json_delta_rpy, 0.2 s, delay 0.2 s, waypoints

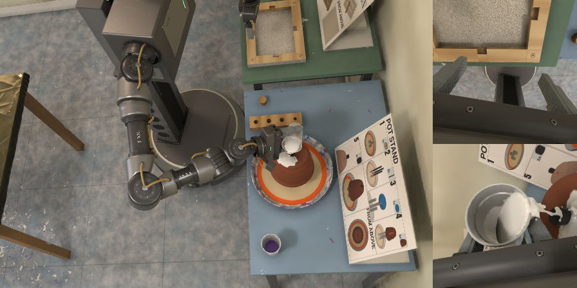R 590 -320 244, 82 49 -27, -1 -47 -88, 53. L 361 139 214, 0 0 -100, 0 -100 0, 110. Camera 660 -912 1549, -23 37 -90, 97 21 -16

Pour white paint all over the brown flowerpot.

{"right": {"position": {"x": 24.0, "y": 12.8, "z": 1.2}, "rotation": {"roll": 1.6, "pitch": 0.2, "yaw": -0.4}, "grip": 0.44}, "left": {"position": {"x": 0.0, "y": 0.1, "z": 0.3}}}
